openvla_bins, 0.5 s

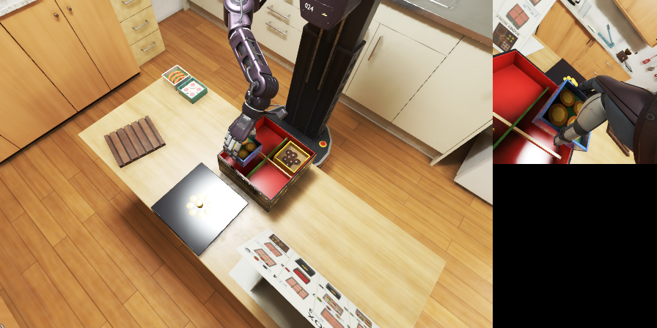R -8 -57 828, 0 47 88, -67 65 -35, 81, tips 13 -10 103, 18 91 104, 4 89 105, -10 89 103, -23 84 88. Base. Camera 879, 2 -46 -89

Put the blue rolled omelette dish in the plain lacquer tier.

131 134 132 128 128 128 230 128 128 128 128 128 128 128 128 128 128 128 128 128 128 128 128 128 128
